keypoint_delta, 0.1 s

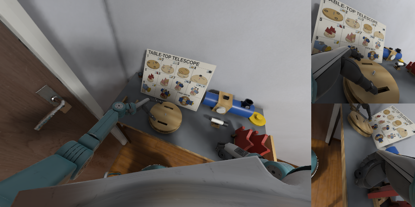R 351 629 101, 0 100 0, -46 0 89, 43, tips 15 18 124, 24 76 125, 6 76 125. L 12 579 339, 85 45 -28, -34 7 -94, 96, tips 15 13 123, 24 -106 124, 6 -106 126. Base. Camera 654, 0 83 56, 100 0 0

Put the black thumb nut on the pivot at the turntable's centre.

R500509500502500496498500504t500500500i500500500m500500500 L500500500t500500500i500500500m500500500 B500500500
